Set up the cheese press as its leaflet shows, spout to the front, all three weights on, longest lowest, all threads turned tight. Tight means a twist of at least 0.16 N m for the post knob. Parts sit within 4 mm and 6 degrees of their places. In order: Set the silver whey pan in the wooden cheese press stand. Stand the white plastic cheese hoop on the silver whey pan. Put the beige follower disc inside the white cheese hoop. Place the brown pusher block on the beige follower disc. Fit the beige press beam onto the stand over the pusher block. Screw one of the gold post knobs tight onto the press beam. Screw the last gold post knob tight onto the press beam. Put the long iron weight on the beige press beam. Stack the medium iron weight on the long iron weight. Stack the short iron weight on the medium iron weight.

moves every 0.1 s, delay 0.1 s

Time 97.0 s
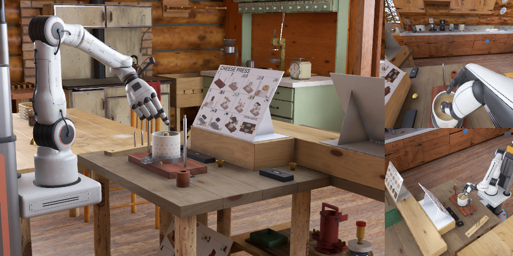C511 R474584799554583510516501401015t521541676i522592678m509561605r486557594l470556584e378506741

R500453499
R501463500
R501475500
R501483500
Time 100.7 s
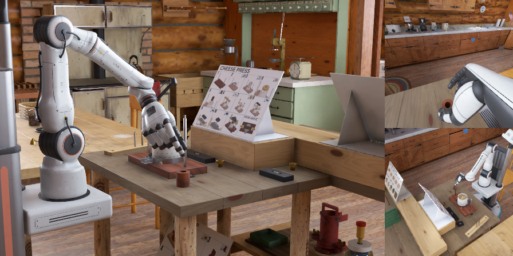C511 R493609735556583496491501400043t521522677i522611678m509562605r486557594l470556584e395506706

R500507498
hold
R500499500500500500500
hold
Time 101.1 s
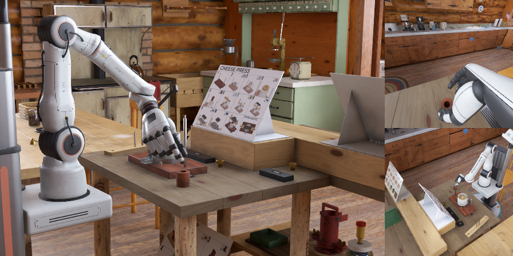C511 R493612734555583495491500400043t521522677i522611678m509562605r486557594l470556584e396506707

R500501500
R500507499
R500514500
R500520500
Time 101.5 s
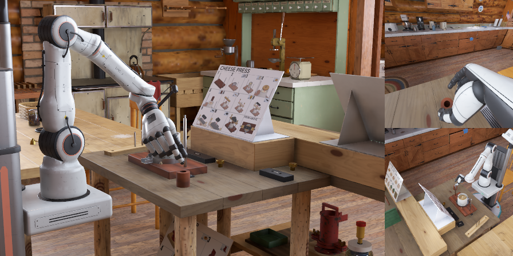C511 R493614734555583495491500400043t521522677i522611678m509562605r486557594l470556584e398506709

R499523500
R499521500
R499517500500499500500t500503500i500497500
R499512499t500504500r500500499
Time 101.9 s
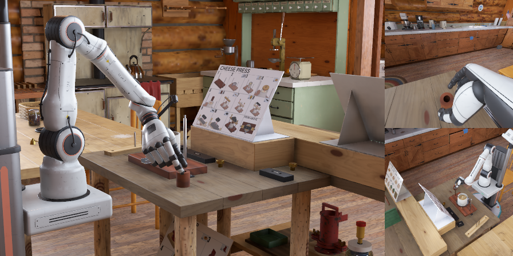C511 R493624734556583495491500400042t521522677i522611678m509562605r486557594l470556584e402506714

R500508499t500510499i500491499m500500497r500500497l500500498
R500505499t500504500i500496500m499500500r499500500l500500501
R500503500t500506499i500494499m499500500r499500500l501500500
Rt501514498i501486498m500500497r500501497l500501497
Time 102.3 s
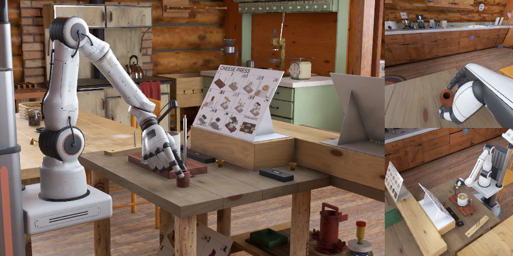C511 R493627734556583495491500400032t521530676i522604678m508561605r485557593l470556584e404507715

Rt500502500i500497500m500500501r501500500l501500500
Rt500506499i500493499m500500498r500500498l500500499
Rt501516497i502483496m500501497r500501497l500500498
Rt502528493i503472492m500500495r500500496l501500496
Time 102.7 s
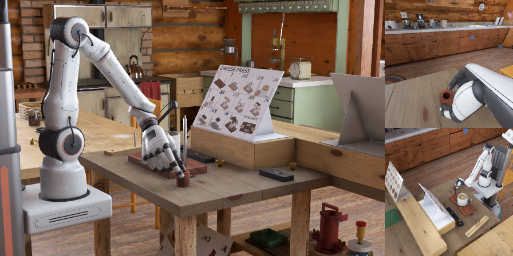C511 R493627734556583495491500400022t522536675i522597677m509562601r486557590l470556582e404507715

Rm500500495r500500496l501501496
Rt502529492i503472492m500500496r500501496l501501497
Rt502530492i504471492m500500496r500501496l501501497
Rm500500496r500501496l500501497
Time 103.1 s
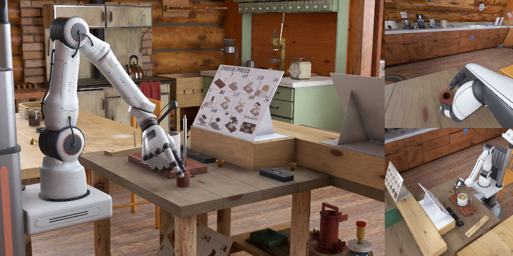C511 R493627734556583495491500400021t522537676i521596677m509562596r486558585l470557577e404507715

Rm500500496r499501496l500501497
Rt502529491m500501496r499501496l500501497
R500500499
R500498499m500502498r500502498l500501498
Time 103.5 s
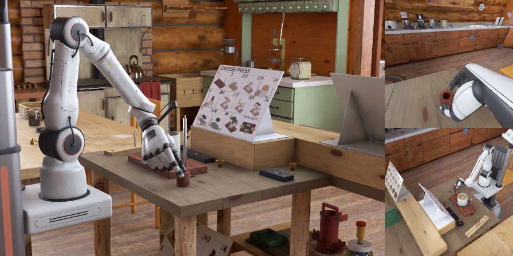C511 R493627734556583495491500400021t522537676i522596677m509563591r486559581l469558574e404507715

R500494499
R500488500
R498483500
R487479501500499500500
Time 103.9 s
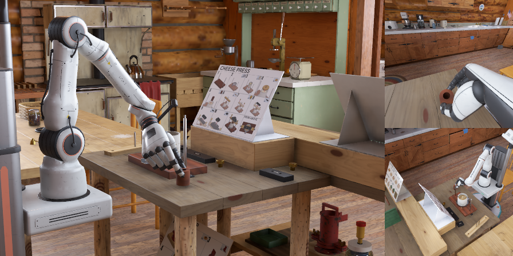C511 R493624734556583495492500400022t522537676i522597678m509564590r486560580l469559572e401506712

R475477504500498500500
R466473512500495500500
R462469521500491500500
R465466528500488500500
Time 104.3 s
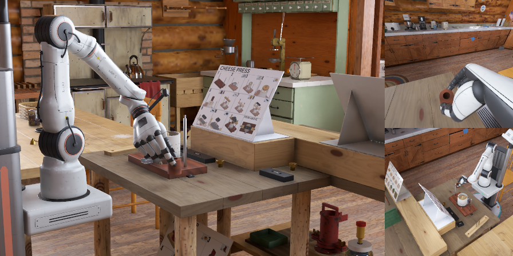C511 R479611739556583500499500400022t522537676i522597678m509564590r486560580l469559572e391506699

R471465534500487500500
R479466539500486501500
R484466543500484501500
R490468545501484500500
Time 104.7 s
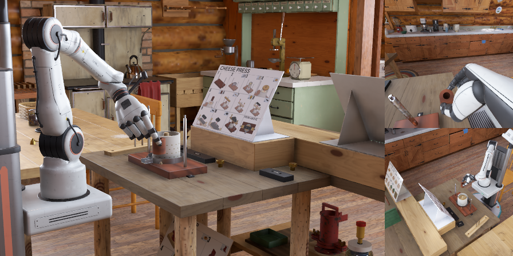C511 R469597754555583509518500402022t522537676i522597678m509564590r486560580l469559572e390508690

R495469548501484500500
R502473550500484500500
R507477553501485500500
R512485555501486500500
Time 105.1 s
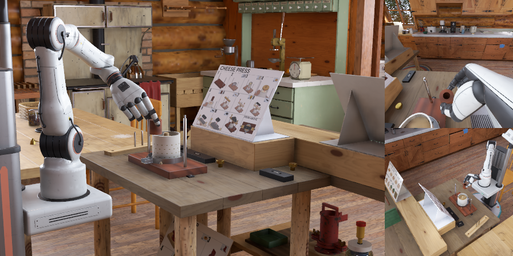C511 R467584778550583523542500409022t522537676i522597678m509564590r486560580l469559572e393507695

R516494552501488500500
R517507542501491500500
R515516529502494499500
R510517517502496499500
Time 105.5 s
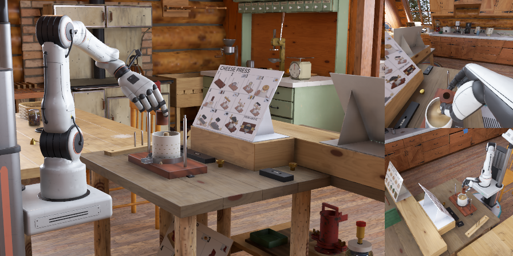C511 R473585796547584528552500415022t522537676i522597678m509564590r486560580l469559572e396506708

R504514507
R501508501
hold
hold
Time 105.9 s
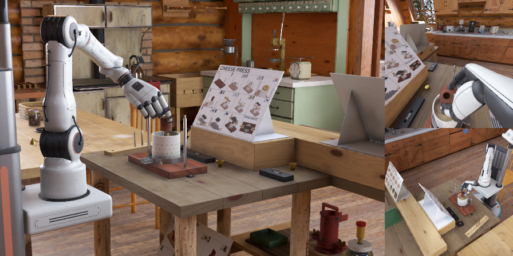C511 R474590799547583530554500416022t522537676i522597678m509564590r486560580l469559572e397506711

hold
Rt501529491m500500499r499501499
R501500499
R501502499501500500500
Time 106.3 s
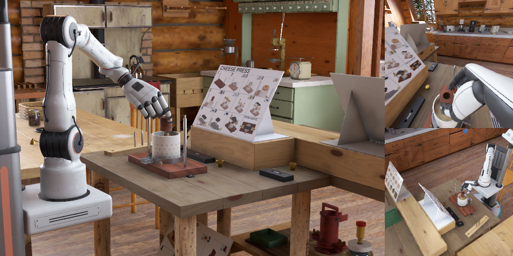C511 R474590799547583531554501416022t521537676i522597678m509564589r485561579l469559572e397506710

R500504499
R500504499
R500505499
R500505499
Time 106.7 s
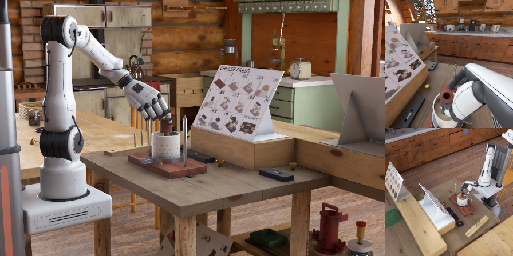C511 R474593799547583531554501416022t521537676i522597678m509564589r485561579l469559572e397506711

R500505499
R500505499
R500505499
R500505499
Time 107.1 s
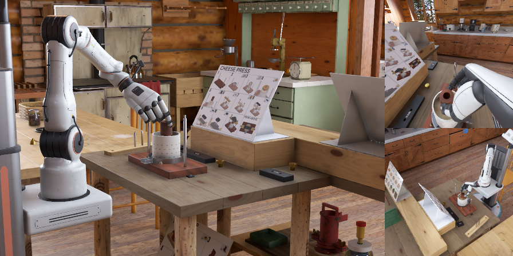C511 R474595799547583531554501416022t521537676i522597678m509564589r485561579l469559572e397506712

R500505499
R500505499
R500505499
R500504499
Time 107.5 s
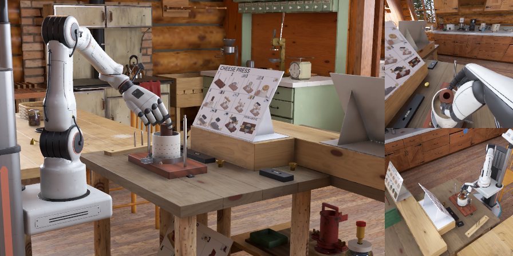C511 R474598799547583531554501416022t521537676i521597678m509564589r485561579l469559572e397506713

R500504499
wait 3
R500500499500500500500t500515496i502485496
Rt499500500i500499500
Rt500499500i500501500
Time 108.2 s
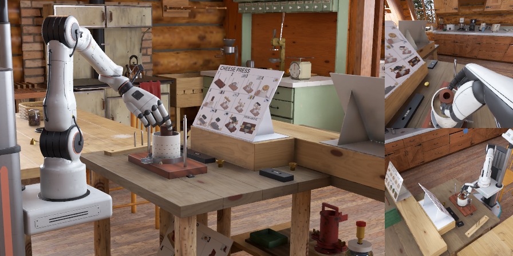C511 R474598799547583531554501416025t521535676i521598678m509564589r485561579l469559572e398506713

Rt500499500i500502500
R501499499t500499500i500502500
Rt500498500i500502500
R500498499t500491500i500508500m500499506r500498505l501498504
R500497499i500507500m500499508l500498504
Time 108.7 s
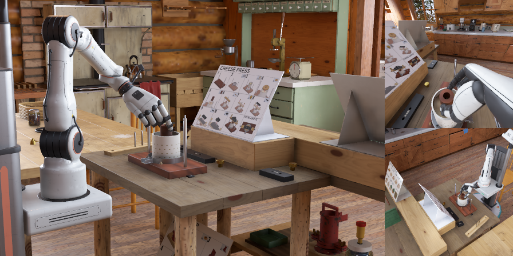C511 R474598799547583531554501416033t521529676i521604678m509563592r485559582l469558574e398506713

Rm500499508r500498510l501497508
Rm500500509r500498507l500499505
Rm500500508r500500505l501500504
Rm500499506r500500503l501500502
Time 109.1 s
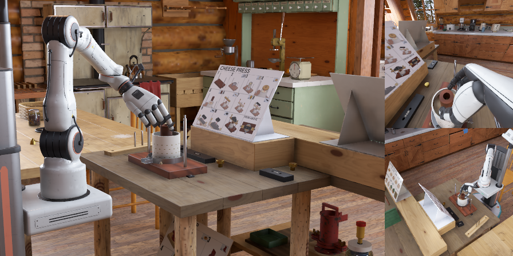C511 R474597799547583531554501416038t521526676i521607678m509562602r486558590l469556581e397506713

R500499499r500500503l501500502
R500495499l500500502
R500489499m500500501r500499502l500500502
R500483499
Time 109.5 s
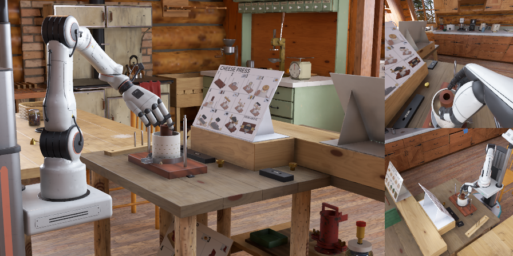C511 R474595799547583531554501416038t521526676i521607678m509561605r486557593l469556583e397506712

R497480499t500497500i500503500l501499501
R484481499t500494500i500506500
R468486500
R456494512499499499500
